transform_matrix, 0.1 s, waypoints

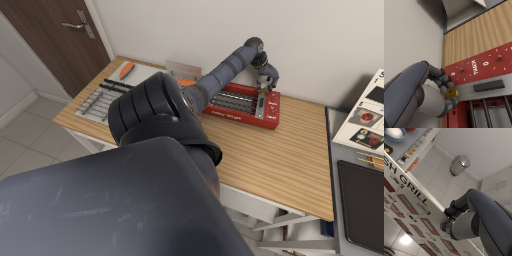R 417 -373 335, -16 14 -98, 73 -65 -21, 0, tips 16 39 124, 22 54 125, 5 50 126, -13 47 121, -27 50 109. L 566 538 82, -1 1 -100, -96 28 1, 16, tips 18 -31 124, 24 -64 125, 5 -60 125, -10 -43 56, -22 -41 51. Base. Head 73 56. Camera 72 69 645, 17 53 -83, 95 -30 0
right matrix: 0.667 0.728 -0.156 0.417 0.745 -0.653 0.135 -0.373 -0.004 -0.207 -0.978 0.335; gripper: 0.000; thumb: 0.016 0.039 0.124; index: 0.022 0.054 0.125; middle: 0.005 0.050 0.126; ring: -0.013 0.047 0.121; little: -0.027 0.050 0.109
left matrix: -0.275 -0.961 -0.009 0.566 -0.961 0.275 0.007 0.538 -0.004 0.010 -1.000 0.082; gripper: 0.016; thumb: 0.018 -0.031 0.124; index: 0.024 -0.064 0.125; middle: 0.005 -0.060 0.125; ring: -0.010 -0.043 0.056; little: -0.022 -0.041 0.051
base: 0.000 0.000 0.000
head: 1.266 0.978

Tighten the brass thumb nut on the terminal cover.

right matrix: 0.667 0.728 -0.157 0.416 0.745 -0.653 0.136 -0.375 -0.004 -0.208 -0.978 0.336; thumb: 0.015 0.053 0.119; index: 0.020 0.046 0.122; middle: 0.005 0.045 0.124; ring: -0.013 0.046 0.121; little: -0.027 0.049 0.109
left matrix: -0.524 -0.852 -0.001 0.566 -0.852 0.524 -0.001 0.535 0.002 0.000 -1.000 0.083; gripper: 0.002; thumb: 0.010 -0.051 0.117; index: 0.022 -0.053 0.122; middle: 0.006 -0.054 0.121; ring: -0.011 -0.044 0.055; little: -0.021 -0.041 0.051
head: 1.255 0.975
